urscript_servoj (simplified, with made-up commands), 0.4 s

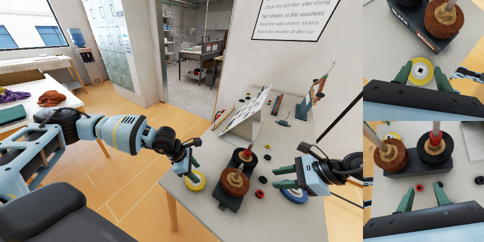R joints 104 53 -84 97 -76 60 -44, 544 -191 894, 9 55 -83, 99 -15 1, 47. L joints 109 47 -99 117 -101 45 -1, 466 88 864, 17 -54 -82, -95 -30 0, 55. Torso joints 405. Base. Camera 194 35 1324, 73 32 -60, 40 -92 0
right: servoj([1.8126, 0.9171, -1.4647, 1.6947, -1.3283, 1.0516, -0.7603])
right: rq_move(147)
left: servoj([1.8999, 0.8269, -1.7257, 2.0504, -1.7658, 0.7853, -0.0175])
left: rq_move(128)
set_torso([0.405])
set_base([0.000, 0.000, 0.0000])

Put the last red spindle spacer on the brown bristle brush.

right: servoj([1.7569, 0.8976, -1.5228, 1.7264, -1.3586, 0.9509, -0.7886])
left: servoj([1.9032, 0.8271, -1.7242, 2.0527, -1.7657, 0.7881, -0.0150])
set_torso([0.404])
